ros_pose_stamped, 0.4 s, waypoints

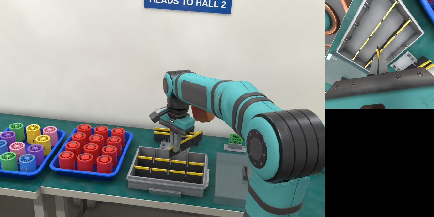R 566 62 99, 0 0 -100, 82 58 0, 2. Camera -534 341 806, 87 -18 -45, -18 -98 4
pose: {position: {x: 0.5664, y: 0.0624, z: 0.0992}, orientation: {x: 0.459, y: 0.888, z: 0.000, w: 0.003}}
gripper: {position: 0.0018}

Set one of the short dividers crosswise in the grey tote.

pose: {position: {x: 0.4802, y: 0.0457, z: 0.0915}, orientation: {x: 0.194, y: 0.981, z: 0.002, w: 0.002}}
gripper: {position: 0.0000}
